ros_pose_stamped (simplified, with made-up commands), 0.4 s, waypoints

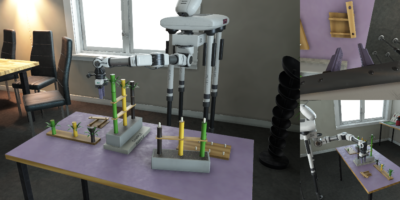R 736 -386 191, -1 1 -100, -93 -37 0, 40. Base. Camera 2037 632 761, -84 -43 -35, -45 89 -1
pose: {position: {x: 0.7361, y: -0.3860, z: 0.1910}, orientation: {x: -0.827, y: 0.562, z: 0.004, w: 0.001}}
gripper: {position: 0.0399}
base: {forward: 0.0000, left: 0.0000, turn_left: 0.000}

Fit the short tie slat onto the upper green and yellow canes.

pose: {position: {x: 0.7370, y: -0.4322, z: 0.0879}, orientation: {x: -0.808, y: 0.589, z: 0.001, w: -0.001}}
